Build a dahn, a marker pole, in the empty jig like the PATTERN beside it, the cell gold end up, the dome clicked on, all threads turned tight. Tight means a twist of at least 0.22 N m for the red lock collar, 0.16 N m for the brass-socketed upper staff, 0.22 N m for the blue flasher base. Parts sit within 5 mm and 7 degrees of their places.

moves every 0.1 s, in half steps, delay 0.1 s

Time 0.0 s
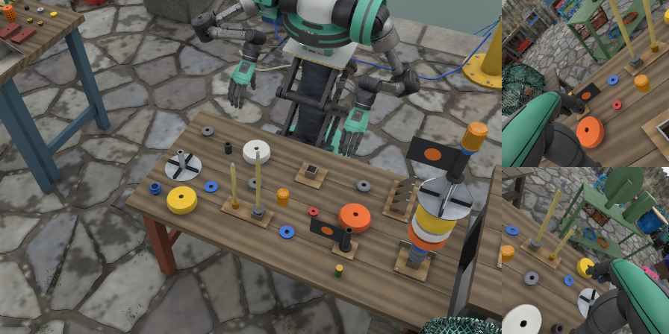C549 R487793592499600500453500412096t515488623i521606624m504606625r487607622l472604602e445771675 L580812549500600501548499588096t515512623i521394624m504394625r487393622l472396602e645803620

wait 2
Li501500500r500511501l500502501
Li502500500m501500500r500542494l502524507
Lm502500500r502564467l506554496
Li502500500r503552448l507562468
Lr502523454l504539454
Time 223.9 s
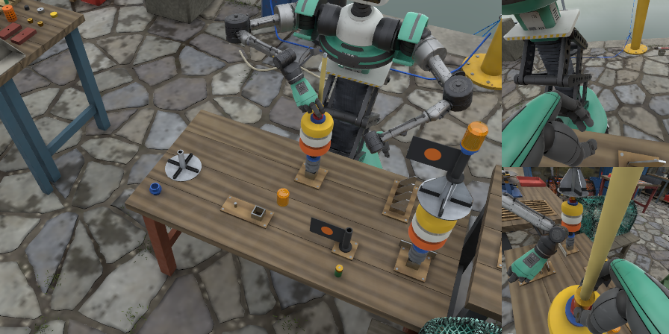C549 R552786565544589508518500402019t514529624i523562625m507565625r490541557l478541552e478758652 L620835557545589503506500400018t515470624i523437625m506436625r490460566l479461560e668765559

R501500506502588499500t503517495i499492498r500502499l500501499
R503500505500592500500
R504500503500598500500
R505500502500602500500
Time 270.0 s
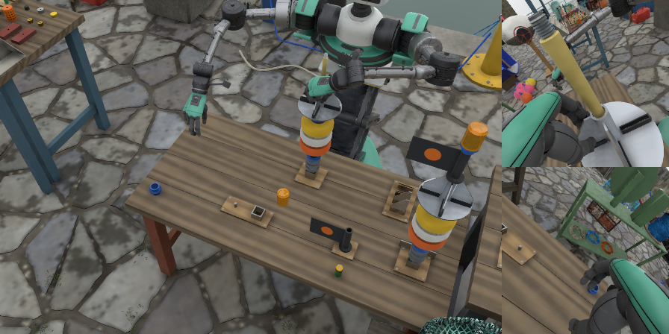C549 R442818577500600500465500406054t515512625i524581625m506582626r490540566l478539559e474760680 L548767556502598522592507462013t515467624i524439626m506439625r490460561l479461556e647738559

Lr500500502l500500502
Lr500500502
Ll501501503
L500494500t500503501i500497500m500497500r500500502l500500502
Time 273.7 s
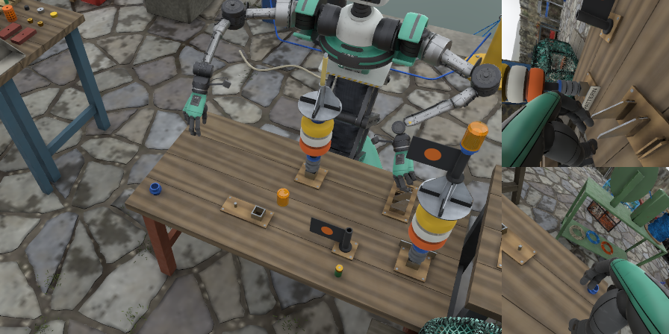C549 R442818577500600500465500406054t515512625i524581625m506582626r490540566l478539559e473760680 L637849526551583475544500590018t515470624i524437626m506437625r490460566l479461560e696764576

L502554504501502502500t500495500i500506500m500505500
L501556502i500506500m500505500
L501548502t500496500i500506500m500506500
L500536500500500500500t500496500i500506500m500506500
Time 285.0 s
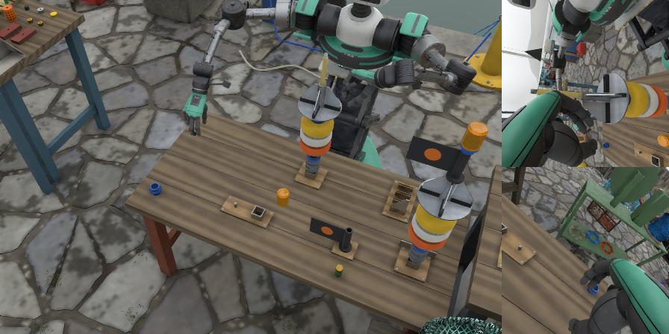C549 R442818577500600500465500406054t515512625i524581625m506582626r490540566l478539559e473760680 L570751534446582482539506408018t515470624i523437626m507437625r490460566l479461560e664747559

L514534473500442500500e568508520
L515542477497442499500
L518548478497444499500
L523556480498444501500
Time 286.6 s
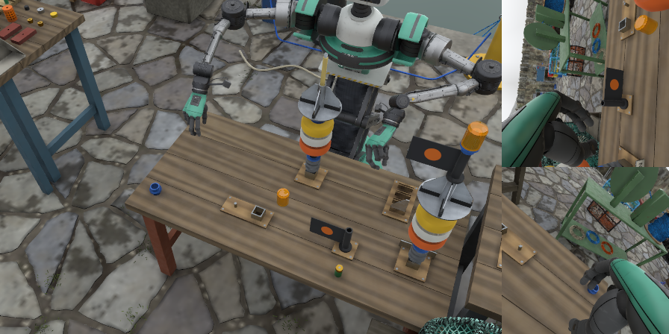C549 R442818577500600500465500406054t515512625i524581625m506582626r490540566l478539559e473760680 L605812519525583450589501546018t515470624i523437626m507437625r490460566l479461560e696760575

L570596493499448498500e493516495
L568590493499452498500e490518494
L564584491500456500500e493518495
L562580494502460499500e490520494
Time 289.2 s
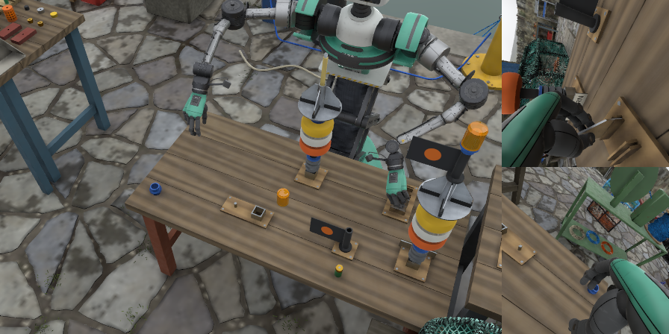C549 R442818577500600500465500406054t515512625i524581625m506582626r490540566l478539559e473760680 L633864518550583476544499590000t515459624i524444625m506445626r490460565l479461559e689776572

Lr500500497l501499497
Lr500500497
Ll500500498
L501494502r500500497l500500498
L501472502
L498446501m499508496r500499497l500499498e516474506
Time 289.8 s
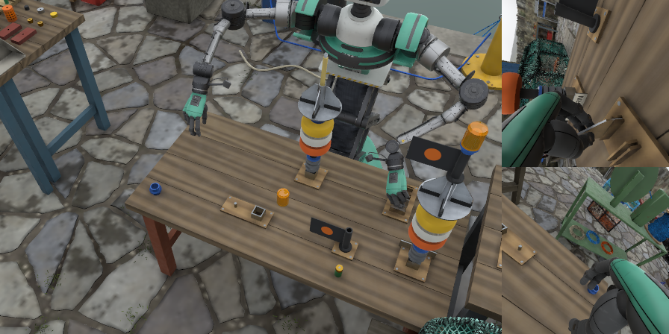C549 R442818577500600500465500406054t515512625i524581625m506582626r490540566l478539559e473760680 L633864518550583476544499590000t516458623i524445625m506445626r490460560l479460555e689776572

L488418497500502500500e515466504
L473406491
L463396489500504500500r499499499l500499498
L455390491500508500500
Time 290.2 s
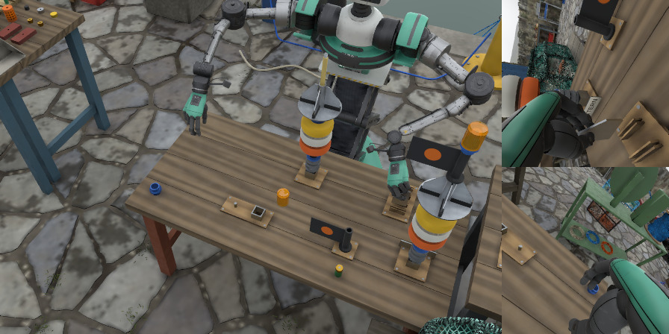C549 R442818577500600500465500406054t515512625i524581625m506582626r490540566l478539559e473760680 L630849517550583475545500589000t515459623i524445625m506446625r491459558l479459553e691770572

L454386498502514499500
L457386508502518499500r500499499
L461386515500522500500e505464502
L460386524500524500500
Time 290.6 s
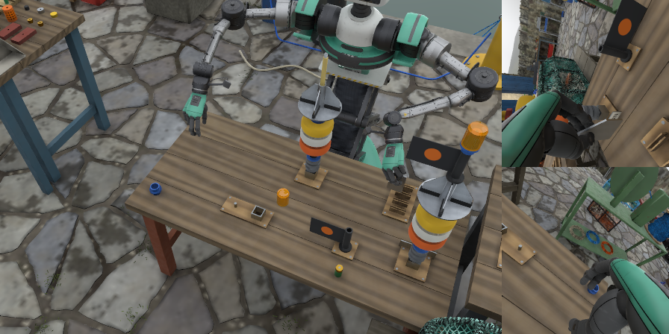C549 R442818577500600500465500406054t515512625i524581625m506582626r490540566l478539559e473760680 L620825516547583471553499585000t515459623i524445625m506446625r490458557l478459551e692765572

L460388533500528500500
L464392540500532500500
L466394548500536500500
L465396555502540499500
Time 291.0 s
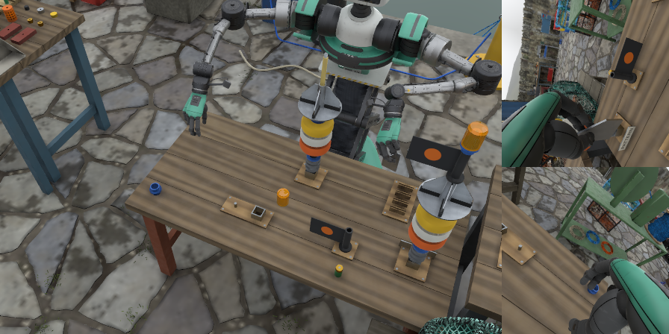C549 R442818577500600500465500406054t515512625i524581625m506582626r490540566l478539559e473760680 L611797523538583460573500569000t515459623i524445625m506446625r490458556l478459551e694757574

L465400561502542499500
L465404566500544500500
L464410571500548500500e505472506
L459416576502552499500e498472505
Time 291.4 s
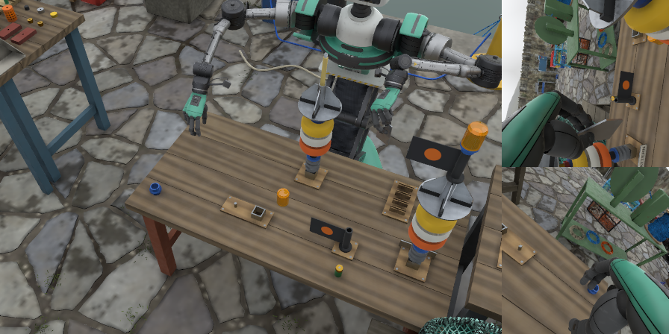C549 R442818577500600500465500406054t515512625i524581625m506582626r490540566l478539559e473760680 L602776536524583449591500542000t515459623i524445625m506446625r490458556l478459551e696752576

L455422580502552499500e492472497
L449432583503554501500
L441442584503554501500
L432452584503554501500
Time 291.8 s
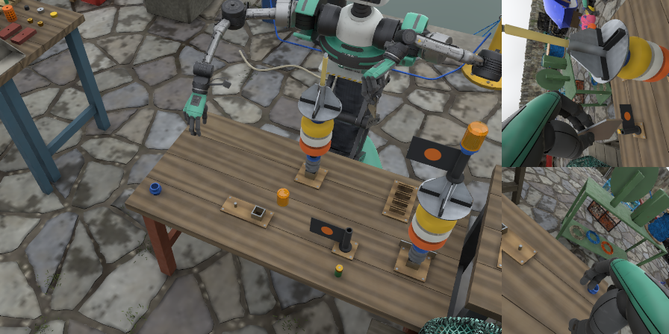C549 R442818577500600500465500406054t515512625i524581625m506582626r490540566l478539559e473760680 L591760554502583444600500503000t515459623i524445625m506446625r490458556l478459551e692746574

L420470582502550499500t500489496r500499499
L411488573501546502500e431472465
L406506557501538502500
L408520543503528501500
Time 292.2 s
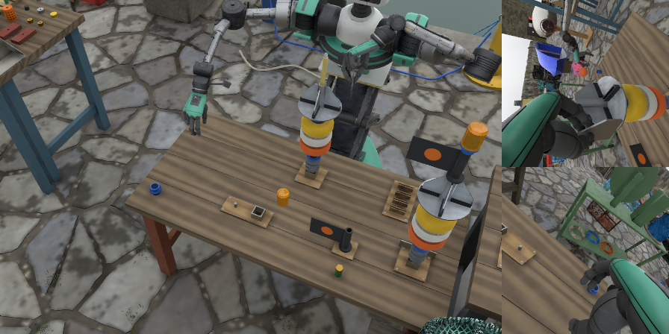C549 R442818577500600500465500406054t515512625i524581625m506582626r490540566l478539559e473760680 L576754569484583446596500471000t515459623i524445625m506446625r490457556l478459551e682741568

L424524526503518501500
L446520513501510502500
L474512506
hold
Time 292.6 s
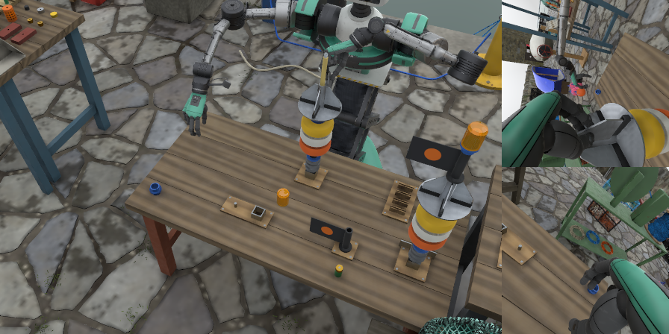C549 R442818577500600500465500406054t515512625i524581625m506582626r490540566l478539559e473760680 L558759576476583450590500456000t515459623i523445625m506446625r490457556l478459551e667740562

hold
L500500500
L499500498501502502500
L496502491502506504500
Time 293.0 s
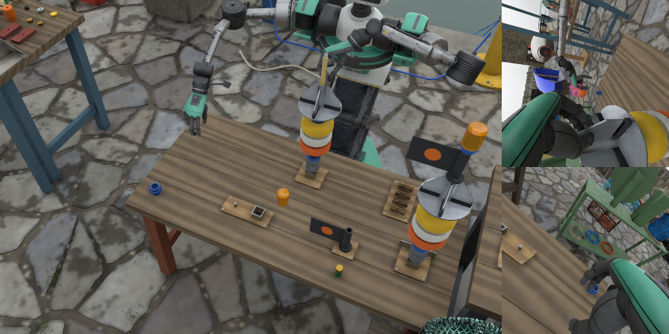C549 R442818577500600500465500406054t515512625i524581625m506582626r490540566l478539559e473759680 L558759576475583450590501456000t515459623i523445625m506446625r490457556l478459551e667740562

L495504485505508506500
L496510487505506506500
L498516492502504504500
L498520496
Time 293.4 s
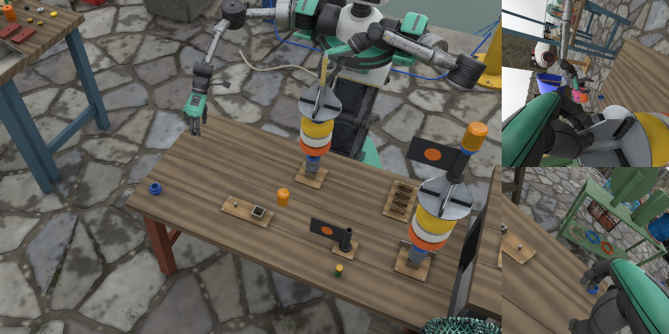C549 R442818577500600500465500406054t515512625i524581625m506582626r490540566l478539559e473760680 L557760574470584454588505453000t515459623i523445625m506446625r490457556l478459551e669743561

L500520500
L501522502e510502502
L500522500
L500512500
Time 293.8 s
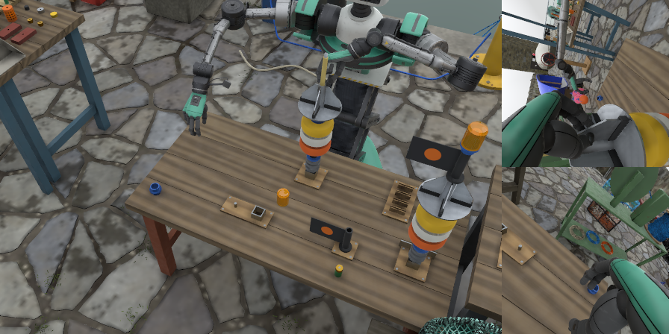C549 R442818577500600500465500406054t515512625i524581625m506582626r490540566l478539559e473759680 L557765574470583454587505452000t515459623i523445625m506446625r490457556l478459551e670745561

hold
hold
Lt500492497i499506498m500506497
Lt500497499i500502499m500502499
L502496499t500501500i500499500m500499500
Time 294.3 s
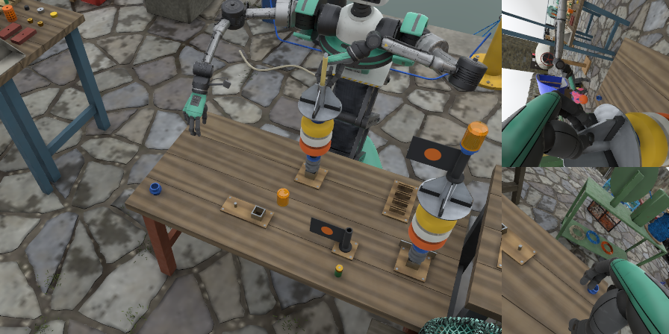C549 R442818577500600500465500406054t515512625i524581625m506582626r490540566l478539559e474759680 L557766574470583454588505452000t515459623i524445625m506446625r490457556l478459551e670745561

Lt500501500i500498500m500498500
L500498500t500502500i500498500m500498500
Lt500502500i500498500m500498500
Lt500505500i500495500m500495500r500501501l500501501
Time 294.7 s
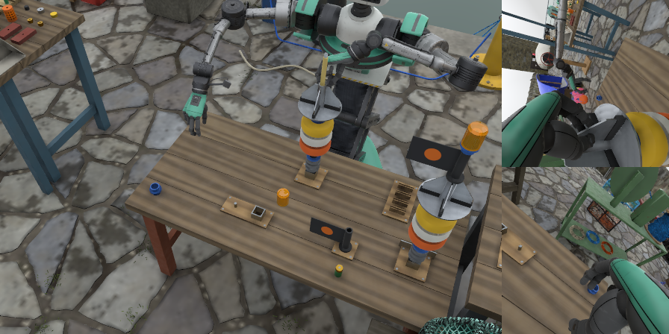C549 R442818577500600500465500406054t515512625i524581625m506582626r490540566l478539559e474759680 L557766574470583454588505452002t515461624i524443625m506444625r490457556l478459551e670745561

Lt500506500i500496500r500501502l501503503
Lr500501505l500502505
L501496502t500504501m500498500r500501504
L504476509t500506501i500495500m500495500r500501507l500500503
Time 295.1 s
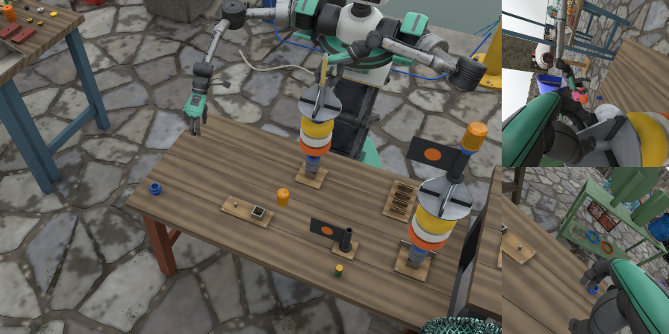C549 R442818577500600500465500406054t515512625i524581625m506582626r490540566l478539559e473759680 L557766574470583454588505452013t515467624i524439625m506439625r490458559l478461554e670745561

L510454515t500503501i500497500m500497500l500499503
L521436512504494498500t500508500i500492500m500493500r500501505l500499503
L537428502507488496500t500511500i500489500m500489500r500500502l501500502
L560434477513476494500t500511500i500489500m500489500
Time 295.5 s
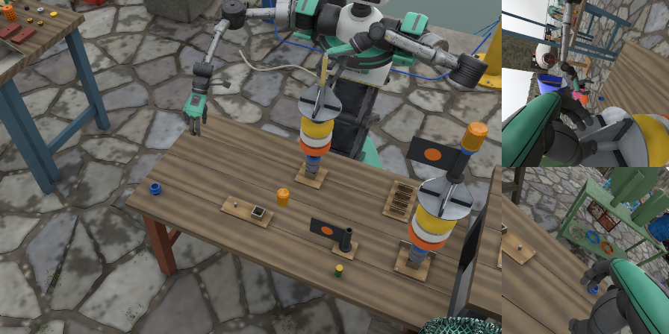C549 R442818577500600500465500406054t515512625i524581625m506582626r490540566l478539559e473759680 L559757576471584454588505453022t515471625i524435625m506435625r490460565l478460558e670742562

L580450450521466492500l501500501e551488526
L585470427525460492500l500500501
L578490413527456491500
L561514401528454493500
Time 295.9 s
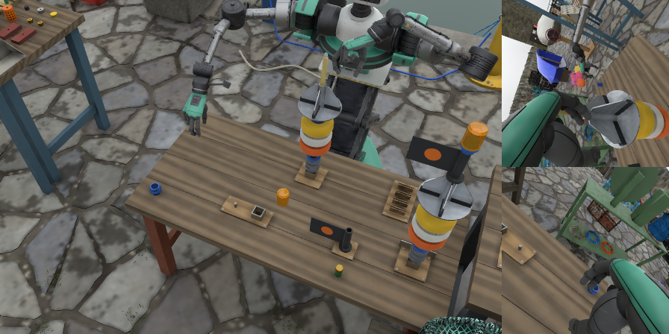C549 R442818577500600500465500406054t515512625i524581625m506582626r490540566l478539559e473760680 L575747567484591461597506475043t515482625i524424625m506424625r490460566l479460559e680740567

L543538397529456495500
L528560397528458498500
L519572402525460501500
L512580405524460504500e506522499
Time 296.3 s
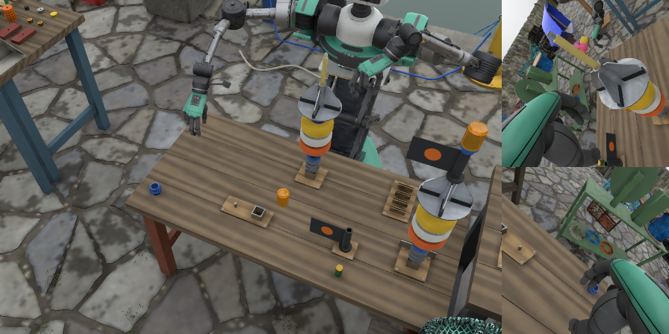C549 R442818577500600500465500406054t515512625i524581625m506582626r490540566l478539559e473760680 L586754546498598479600504508043t515482625i524424625m506424625r490460566l479461559e685745568

L504582409522462505500
L501586415521464506500
L499592416520464508500
L497594417519462511500
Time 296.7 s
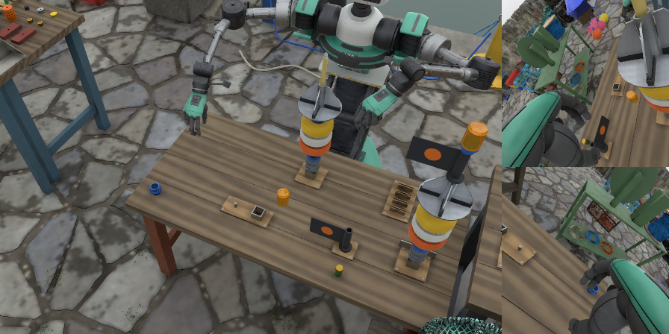C549 R442818577500600500465500406054t515512625i524581625m506582626r490540566l478539559e474759680 L588775524498600499592503540043t515482625i524424625m506424625r490460566l479461559e684752567

L498594419520462513500
L498596423520462514500
L498596423519460515500e480526487
L499598425517460516500e482526491
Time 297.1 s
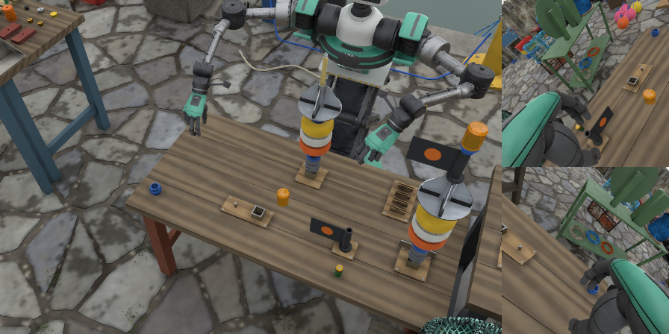C549 R442818577500600500465500406054t515512625i524581625m506582626r490540566l478539559e474759680 L587792509488599512579502562043t515482625i524424625m506424625r490460566l479461559e682757565

L499598425516460519500e477534489
L500598427515458522500e475538490
L502600430513458522500e473542491
L502592437511460523500
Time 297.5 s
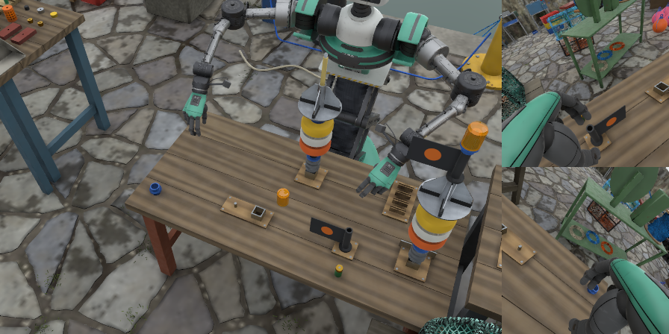C549 R442818577500600500465500406054t515512625i524581625m506582626r490540566l478539559e473759680 L587814494471594519556501583043t515482625i524424625m506424625r490460566l479461559e676764563

L501582444509462522500
L500572451505466520500
L501564457504472518500
L500548469503478514500
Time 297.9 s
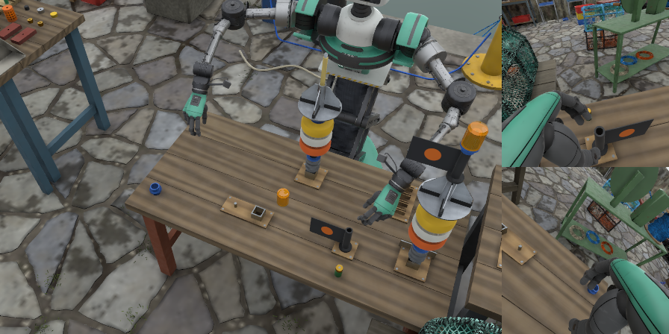C549 R442818577500600500465500406054t515512625i524581625m506582626r490540566l478539559e473759680 L587832481452586516531500595043t515482625i524424625m506424625r490460566l479461559e671773561

L500534478503484510500
L499516489501490506500
L498506496
hold
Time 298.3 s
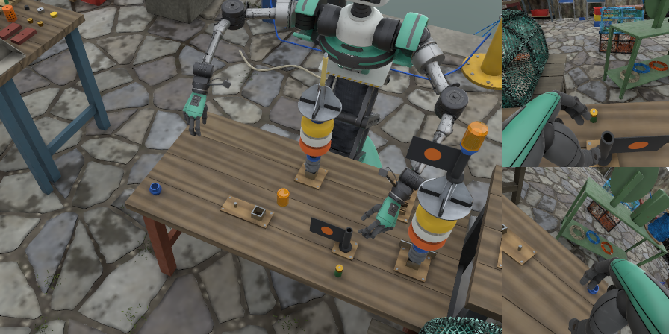C549 R442818577500600500465500406054t515512625i524581625m506582626r490540566l478539559e473759680 L588839476443582511519500598043t515482625i524424625m506424625r490460566l479461559e667778561

hold
L485520505
L471540510499500498500t500495500i500503500m500503500
L465552510t500493500i500505500m500505500
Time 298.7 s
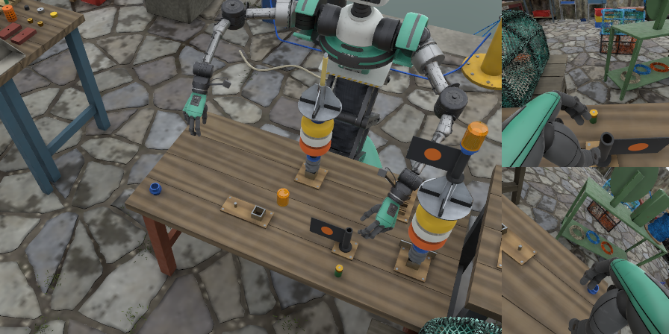C549 R442818577500600500465500406054t515512625i524581625m506582626r490540566l478539559e473759680 L585842476443582511519500598043t515482625i524424625m506424625r490460566l479461559e664780561

L464550509i500505500m500505500e461518497
L470542508t500494500i500505500m500505500
L478530504t500495500i500505500m500505500
L488518503t500495500i500505500m500505500
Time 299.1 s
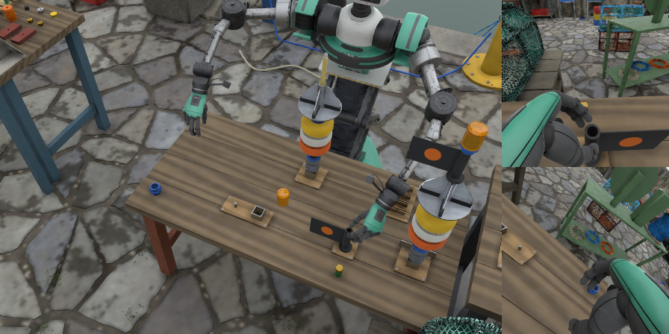C549 R442818577500600500465500406054t515512625i524581625m506582626r490540566l478539559e473759680 L579852478444582511519500598031t515475625i524429625m506429625r490460566l479461559e658783561

Lt500495500i500505500m500505500
Lt500495500i500505500m500505500
Lt500500499i500505500m500501500
Li500506500
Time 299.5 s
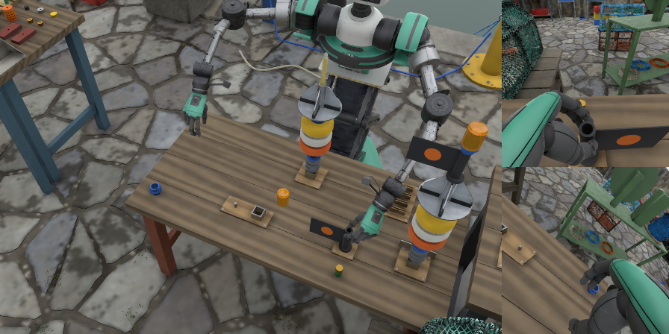C549 R442818577500600500465500406054t515512625i524581625m506582626r490540566l478539559e473759680 L578854478444582510519500598021t515471625i524435626m506433626r490460566l479461559e656785561

Lt500494498i499502499m500504498
Lt501486497i499503499m500507498r500500498l500500498
Lt502483496i499504498m500508497r500500497
Lt502485496l501500497
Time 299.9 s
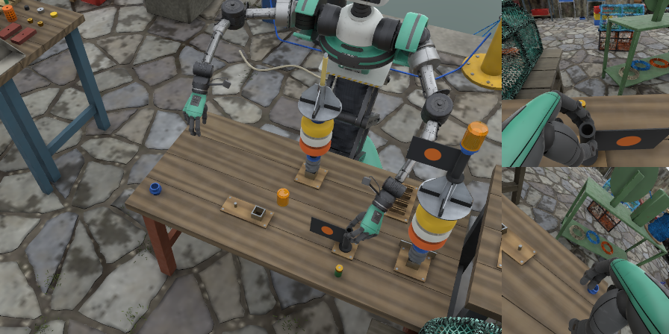C549 R442818577500600500465500406054t515512625i524581625m506582626r490540566l478539559e473759680 L578854478444582510519500598020t515470624i524437625m506434626r490460566l479461559e656785561

Li499506498r500500497
Lr500500497l501499498
Ll501500498
Lt501487496r500500497l500500498
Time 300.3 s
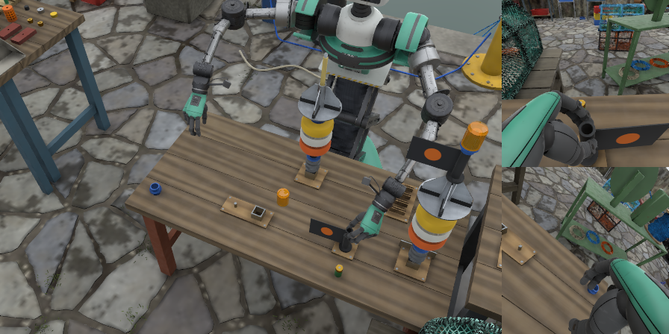C549 R442818577500600500465500406054t515512625i524581625m506582626r490540566l478539559e473759680 L578854478444582510519500598018t515469624i524437625m506434625r490460561l479460555e656785561

hold
L500494500r500500497l500500498
L500474500
L500448500
L503426501r499499498l500499498
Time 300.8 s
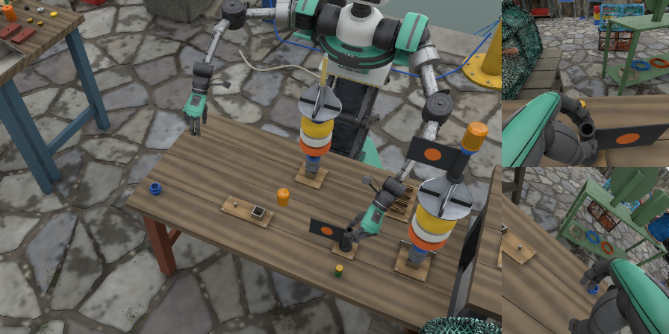C549 R442818577500600500465500406054t515512625i524581625m506582626r490540566l478539559e473759680 L577852478444582511519500598018t515469624i524437625m506434625r491460558l479460553e657783561

L502414504t500486496
L500406513t501484496i499507498m500509497e538446497
L495404527t501482495r500498499l500499499e539444499
L492398542i499508498m500510497
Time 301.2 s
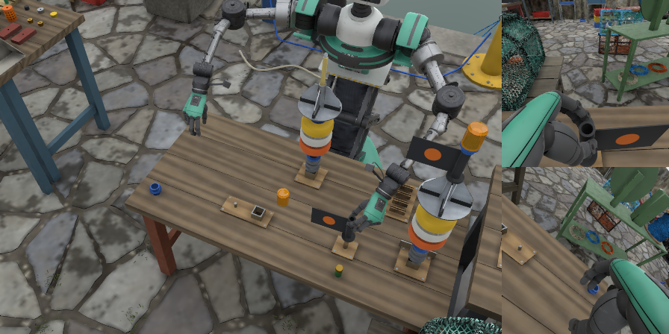C549 R442818577500600500465500406054t515512625i524581625m506582626r490540566l478539559e473759680 L577834479444582510519501598018t515469624i524437625m506434625r490459556l478459551e664774559

L489394554t501482494
L487392560
L485390561
L485390561502500499500e525458510
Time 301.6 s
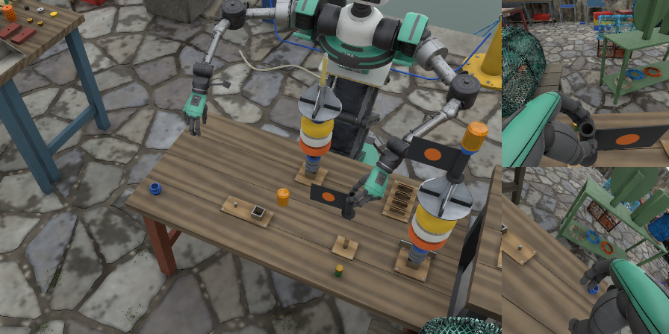C549 R442818577500600500465500406054t515512625i524581625m506582626r490540566l478539559e473759680 L575812489444582510519501598018t515469625i524437626m507434626r490457556l478458551e674763561

L485390561e520454510
L487392560
L486392558
L484390559500502500500
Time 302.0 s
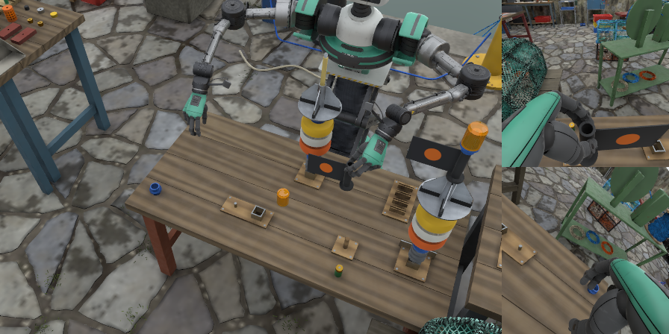C549 R442818577500600500465500406054t515512625i524581625m506582626r490540566l478539559e473759680 L572785504444582510518500598018t515469624i524437626m507434626r490457556l478458551e679753564

L485390561
L485390561e493456504
L484390559
L486390558500500500500
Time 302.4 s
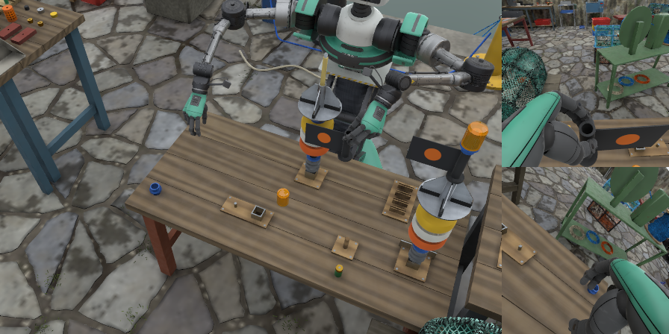C549 R442817577500600500465500406054t515512625i524581625m506582626r490540566l478539559e474759680 L568761516444582510519500598018t515469624i524437626m507434626r490457556l478458551e677744565

L487394560
L486392558
L486392558e470444508
L487390560
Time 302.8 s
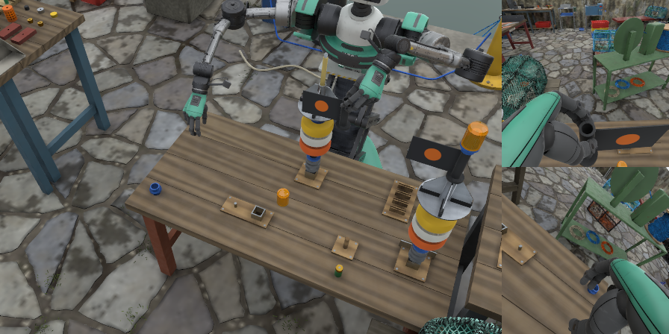C549 R442818577500600500465500406054t515512625i524581625m506582626r490540566l478539559e474759680 L565738529444582511519500598018t515469624i524437626m507434626r490457556l478458551e672734565

L487390560
L486390558
L486392558
L487398555e457440526
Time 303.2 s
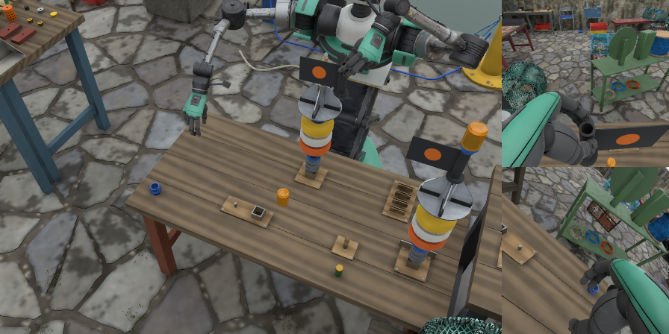C549 R442818577500600500465500406054t515512625i524581625m506582626r490540566l478539559e473760680 L562715542444582511519500598018t515469624i524437626m507434626r490457556l478458551e663723568

L488408553e461442530
L491428540
L493450528
L497474512
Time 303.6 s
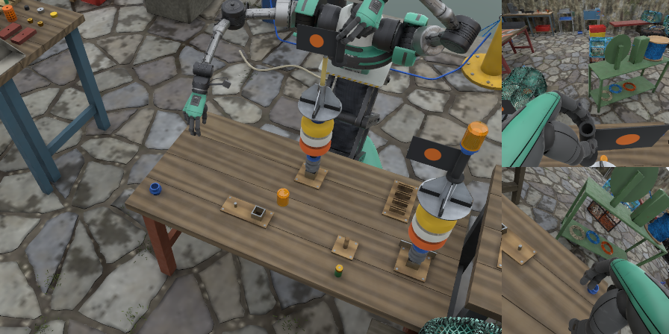C549 R442818577500600500465500406054t515512625i524581625m506582626r490540566l478539559e473760680 L560698551444582511519500598018t515469624i524437626m507434626r490457556l478458551e657714573

hold
hold
hold
L491504518499496503500
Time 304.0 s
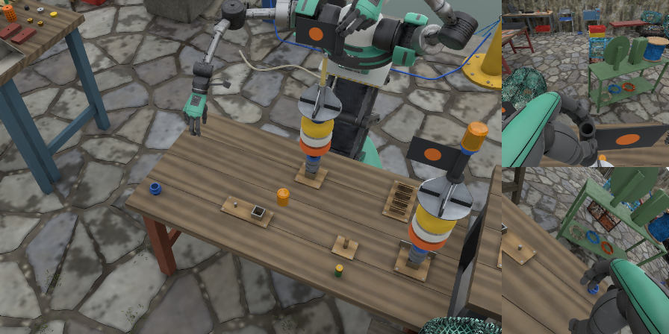C549 R442818577500600500465500406054t515512625i524581625m506582626r490540566l478539559e473760680 L559695553444582511519500598018t515469624i524437626m507434626r490457556l478458551e655712574

L480508536499494503500
L475510545499492503500
L475510545500492504500
L478512537499494503500
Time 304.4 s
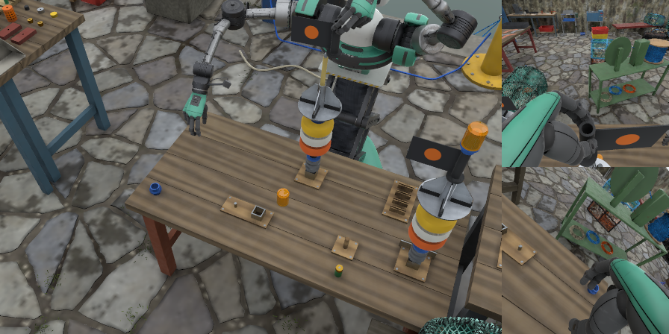C549 R442818577500600500465500406054t515512625i524581625m506582626r490540566l478539559e473760680 L556696559442581509515500599018t515469624i524437626m507434626r490457556l478458551e654711575

L486516527499496503500
L494520514
L498522505
L500524500e512506497
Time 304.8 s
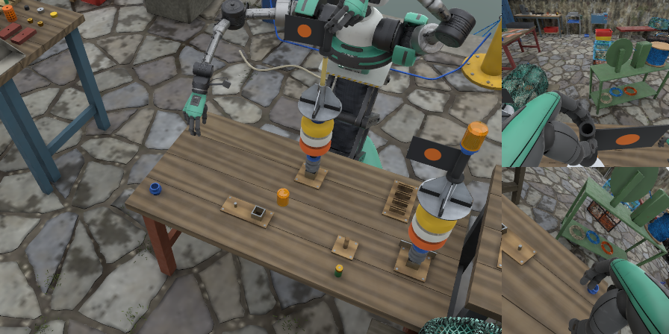C549 R442818577500600500465500406054t515512625i524581625m506582626r490540566l478539559e473760680 L552700565441580506512501599018t515469624i524437626m507434626r490457556l478458551e654712574

L502530499
L502548499
L501568497
L499584498
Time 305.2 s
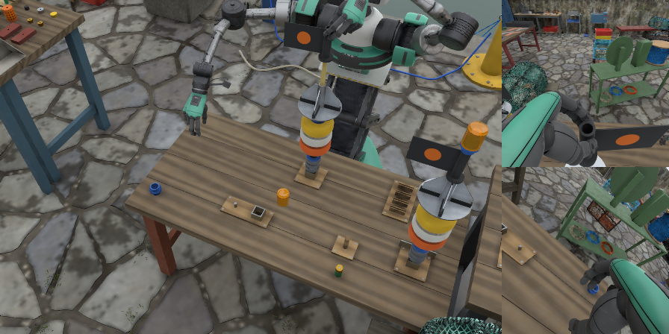C549 R442818577500600500465500406054t515512625i524581625m506582626r490540566l478539559e473760680 L552707565440580506512501599018t515469624i524437626m507434626r490457556l478458551e656714573

L500588500e525530483
L501578502e523524489
L503560501
L500544500
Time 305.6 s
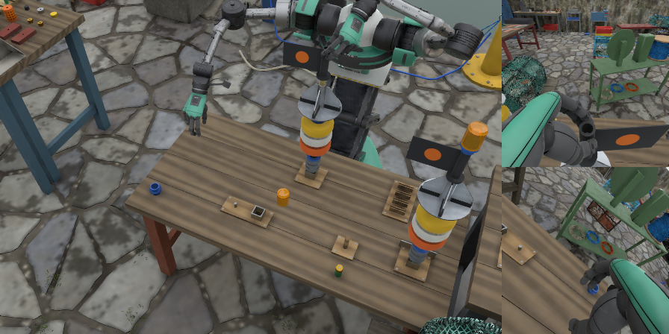C549 R442818577500600500465500406054t515512625i524581625m506582626r490540566l478539559e473760680 L552727565440580506512501599018t515469624i524437626m507434626r490457556l478458551e662721569

L500530500t501487496i499507498m499508497
L500514500t500496499i500502499m500503499
Lt500501500i500499500m500499500
Lt500501500i500498500m500498500
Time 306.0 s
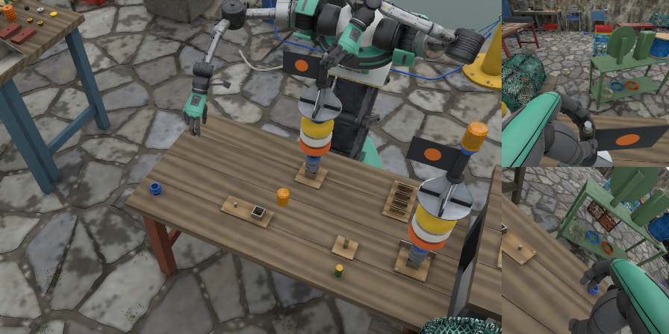C549 R442818577500600500465500406054t515512625i524581625m506582626r490540566l478539559e473759680 L552732565440580506512501599019t516470625i524437625m506434626r490457556l478458551e663723568

Lt500501500i500498500m500498500
Lt500502500i500498500m500498500
L500498500t500506500i500495500m500495500r500501502l500501501
Lt499508500i500493500m500495500r500503503
